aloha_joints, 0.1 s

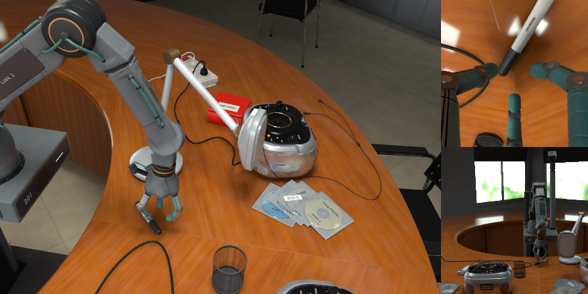R joints -4 46 108 -18 38 -43, 518 15 841, -9 -9 -99, 70 70 -12, 45, tips 0 -31 146, 26 15 146, -26 15 146. Torso joints 540. Camera 750 -671 1663, -8 77 -63, 99 16 6
[-0.075, 0.795, 1.877, -0.317, 0.662, -0.751, 0.32, 0.000, -0.031, 0.146, 0.026, 0.015, 0.146, -0.026, 0.015, 0.146, 0.540]

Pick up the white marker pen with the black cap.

[-0.070, 0.836, 1.890, -0.318, 0.593, -0.717, 0.17, 0.000, -0.018, 0.142, 0.011, 0.007, 0.140, -0.011, 0.007, 0.140, 0.540]
